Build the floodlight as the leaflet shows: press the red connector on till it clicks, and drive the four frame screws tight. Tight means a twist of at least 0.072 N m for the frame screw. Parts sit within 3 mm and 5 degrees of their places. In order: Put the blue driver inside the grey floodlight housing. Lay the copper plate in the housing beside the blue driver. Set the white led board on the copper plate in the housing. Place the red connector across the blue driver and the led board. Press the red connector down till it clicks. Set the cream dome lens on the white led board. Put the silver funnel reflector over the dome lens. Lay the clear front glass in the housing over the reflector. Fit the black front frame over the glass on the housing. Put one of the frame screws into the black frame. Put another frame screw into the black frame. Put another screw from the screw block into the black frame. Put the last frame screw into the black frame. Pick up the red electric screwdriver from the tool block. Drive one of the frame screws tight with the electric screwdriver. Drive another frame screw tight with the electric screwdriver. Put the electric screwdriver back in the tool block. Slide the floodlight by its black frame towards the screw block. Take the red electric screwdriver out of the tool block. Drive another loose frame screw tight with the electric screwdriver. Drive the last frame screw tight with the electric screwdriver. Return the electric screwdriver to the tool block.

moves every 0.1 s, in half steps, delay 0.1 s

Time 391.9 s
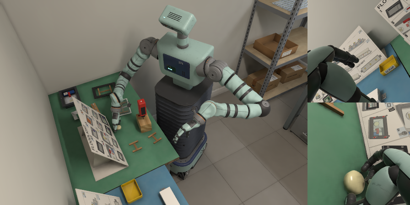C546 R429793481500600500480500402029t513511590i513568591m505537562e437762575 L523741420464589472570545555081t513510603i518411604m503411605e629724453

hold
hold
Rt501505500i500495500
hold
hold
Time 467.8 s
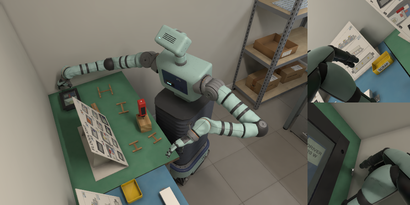C546 R320783571502594535400505493056t512493604i512585605m505537562e412739582 L515756409462589476574545550081t513510603i518411604m503411605e623737431

R488514502506498505500
R490516501503498503500
R494508502
R501500502
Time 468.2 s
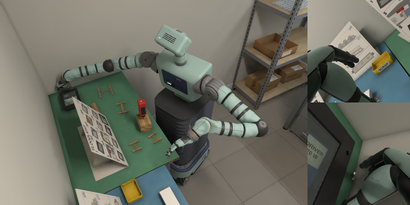C546 R317787572500593537400503492056t512493604i512585605m505537562e411740578 L515756409462589476574545550081t513510603i518411604m503411605e623737431

hold
hold
R503502503498500501500
R504508505496500499500
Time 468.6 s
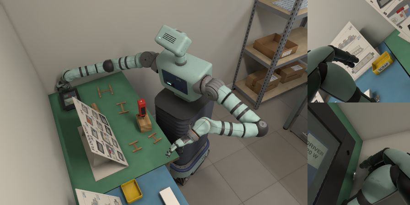C546 R317787572499593537400503492056t512493604i512585605m505537562e412740578 L515756409462589476574545550081t513510603i518411604m503411605e623737431

R504508505496500499500
R504506505
R506504507498500501500
R508500506
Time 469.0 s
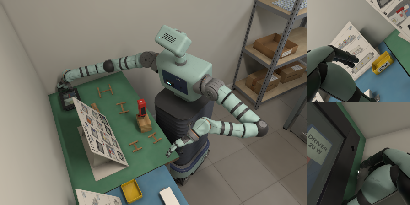C546 R317789573500594535400503492056t512493604i512585605m505537562e412741578 L515756409462589476574545550081t513510603i518411604m503411605e623737431

R509496503
R509496502
R509496503
R509496503
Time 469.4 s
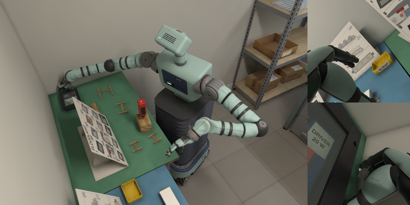C546 R319790573500594534400503492056t512493604i512585605m505537562e413742582 L515756409462589476574545550081t513510603i518411604m503411605e623737431

R507496504
R507496504
R509496503
R509496502
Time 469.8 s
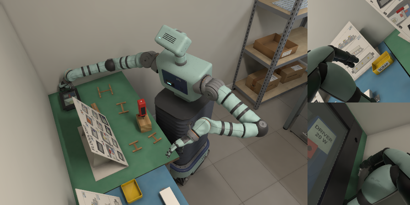C546 R320790574500594534400503492056t512493604i512585605m505537562e414742584 L515756409462589476574545550081t513510603i518411604m503411605e623737431

R507496504
R507496502
R506496500
hold
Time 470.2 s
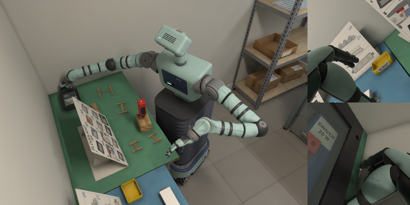C546 R321790574500594534400503492056t512493604i512585605m505537562e414743586 L515756409462589476574545550081t513510603i518411604m503411605e623737431

hold
R506496500
R511496501
R513496500
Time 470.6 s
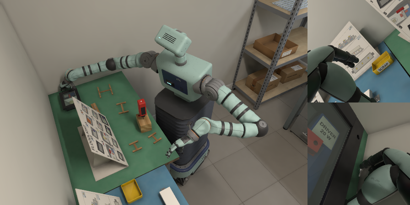C546 R322790574500594534400503492056t512493604i512585605m505537562e415743586 L515756409462589476574545550081t513510603i518411604m503411605e623737431

R510496499499500498500
R506496500
hold
hold
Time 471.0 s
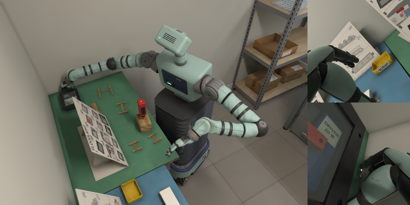C546 R323790574500594534400504492056t512493604i512585605m505537562e415743588 L515756409462589476574545550081t513510603i518411604m503411605e623737431

R506496500498502501500
R511496501496504501500
R513496502496504499500
R511496503496504499500
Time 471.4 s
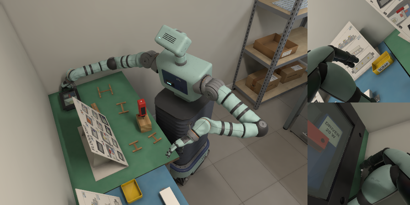C546 R325790574501595532400503493056t512493604i512585605m505537562e416743589 L515756409462589476574545550081t513510603i518411604m503411605e623737431

R511496501496504501500
R511496503496504501500
R511496503496502499500
R511496503496502499500
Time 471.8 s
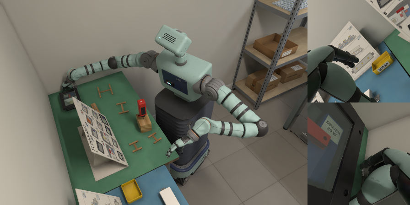C546 R327790574502596529400503496056t512493604i512585605m505537562e417744592 L515756409462589476574545550081t513510603i518411604m503411605e623737431

hold
hold
hold
hold
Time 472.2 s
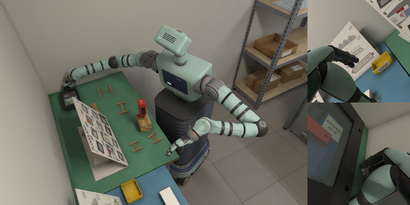C546 R327790574502596528400503497056t512493604i512585605m505537562e418744593 L515756409462589476574545550081t513510603i518411604m503411605e623737431

R496498501
R490498503500498500500
R492496507
R493496511500498500500
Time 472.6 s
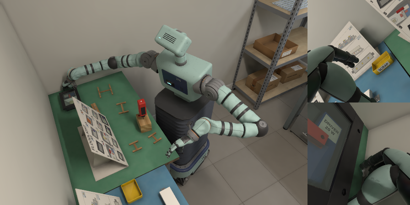C546 R326790575502596528400503496056t512493604i512585605m505537562e417744592 L515756409462589476574545550081t513510603i518411604m503411605e623737431

R499496511
R506496507
R510496505
R511496507
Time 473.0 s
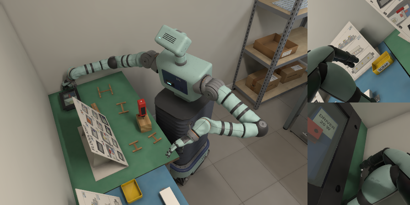C546 R326790577502596528400503495056t512493604i512585605m505537562e417743593 L515756409462589476574545550081t513510603i518411604m503411605e623737431

R512496505
R512496505
R512496505
R512496507
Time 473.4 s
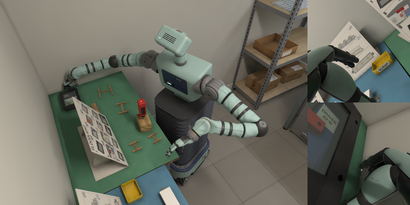C546 R328790578502596528400503495056t512493604i512585605m505537562e419743596 L515756409462589476574545550081t513510603i518411604m503411605e623737431

R512496505
R512496505
R512496505
R512496507
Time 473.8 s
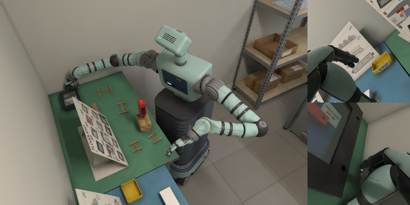C546 R330790579502596528400503495056t512493604i512585605m505537562e420743599 L515756409462589476574545550081t513510603i518411604m503411605e623737431

R512496507
R512496507
R512496505
R512498505
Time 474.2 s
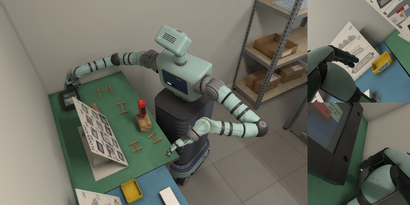C546 R332790580502596528400503495056t512493604i512585605m505537562e421743601 L515756409462589476574545550081t513510603i518411604m503411605e623737431

hold
hold
hold
R509496502
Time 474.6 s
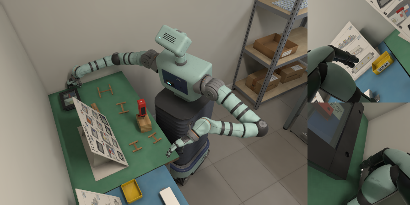C546 R333790580502596528400503495056t512493604i512585605m505537562e422743602 L515756409462589476574545550081t513510603i518411604m503411605e623737431

R513496502
R513494502498500501500
R513494502
R513496502
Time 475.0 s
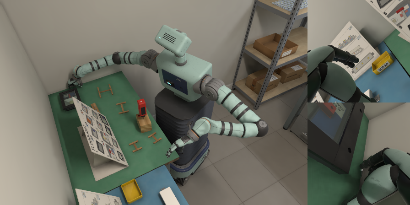C546 R335790581502596527400503495056t512493604i512585605m505537562e423742604 L515756409462589476574545550081t513510603i518411604m503411605e623737431

R514496504
R513496502
R513496502
R515496502
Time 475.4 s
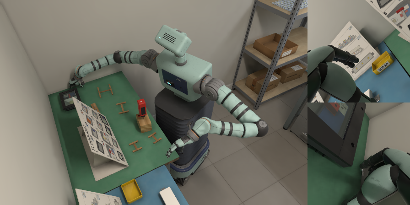C546 R338790581502596527400503495056t512493604i512585605m505537562e425742607 L515756409462589476574545550081t513510603i518411604m503411605e623737431

R516496504
R513494502
R513496502
R513496502
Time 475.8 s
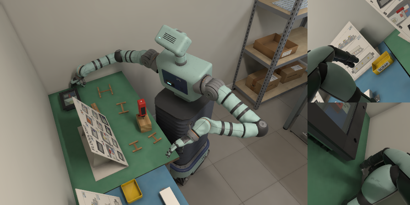C546 R341790582502596527400503495056t512493604i512585605m505537562e427741610 L515756409462589476574545550081t513510603i518411604m503411605e623737431

R513496502
R509496502
hold
hold
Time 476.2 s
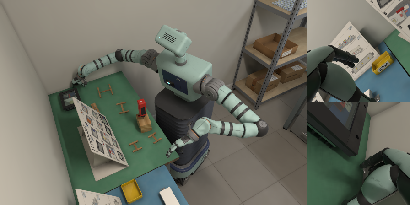C546 R342790582502596527400503495056t512493604i512585605m505537562e428741611 L515756409462589476574545550081t513510603i518411604m503411605e623737431

R495496497
R490494495
R489496497
R489496503
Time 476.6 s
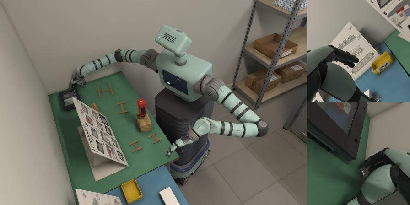C546 R341789581502596527400503495056t512493604i512585605m505537562e427741610 L515756409462589476574545550081t513510603i518411604m503411605e623737431

R488496508
R489498512
R495498512
R503496510
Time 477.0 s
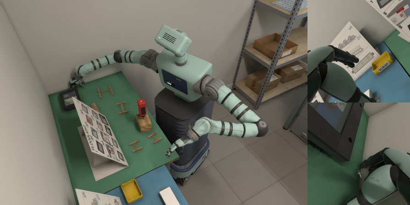C546 R338790583502596527400504495056t512493604i512585605m505537562e425741608 L515756409462589476574545550081t513510603i518411604m503411605e623737431

R506496507
R508498506
R511498507
R511496507
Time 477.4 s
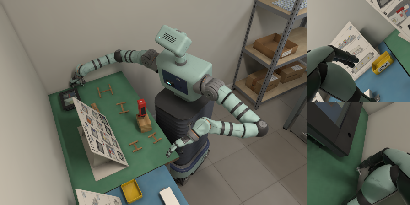C546 R339790584502596527400503495056t512493604i513585605m505537562e426741610 L515756409462589476574545550081t513510603i518411604m503411605e623737431

R510496505
R510498505
R510498505
R510496505502500499500
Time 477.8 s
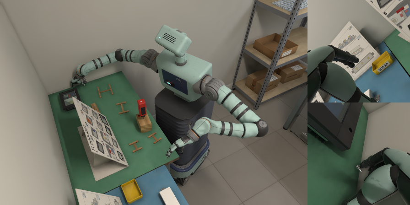C546 R341790585502596527400503495056t512493604i513586605m505537562e427741611 L515756409462589476574545550081t513510603i518411604m503411605e623737431

R510496505
R510498505
R510498505
R510496505
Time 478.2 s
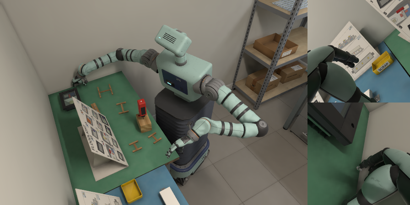C546 R343790586502596528400503495056t512493604i513586605m505537562e429740613 L515756409462589476574545550081t513510603i518411604m503411605e623737431

R510496505
R508496506
R506496505i498500500
hold
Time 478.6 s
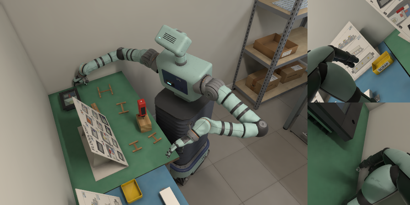C546 R344790587502596528400503495056t512493604i513586605m505537562e430740615 L515756409462589476574545550081t513510603i518411604m503411605e623737431

hold
R501490498
R500482494t500503500i499497500
R498484492501498502500t500507498i500492496
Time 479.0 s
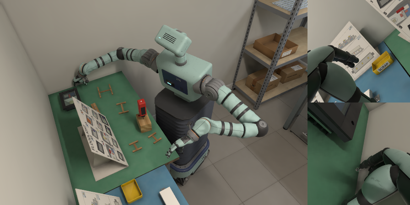C546 R344788586502596528400503495054t513494604i512584605m505537562e430739614 L515756409462589476574545550081t513510603i518411604m503411605e623737431

R496488495502496501500t500510493i501489490
R495492497507492502500t500511487i501489486
R493496498512486505500t500510488i500491490
R493498498514482506500t501511492i501490495
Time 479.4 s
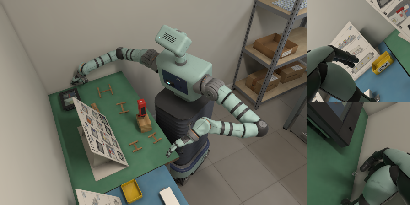C546 R342787586499595532401502490034t513506596i513570594m505537562e429739614 L515756409462589476574545550081t513510603i518411604m503411605e623737431

R493498496514482506500t501510497i501490499
R491498498514482506500t501510499i501489500
R491498498516482506500t501510500i501495500
R491498498516482506500t500506500i500498500
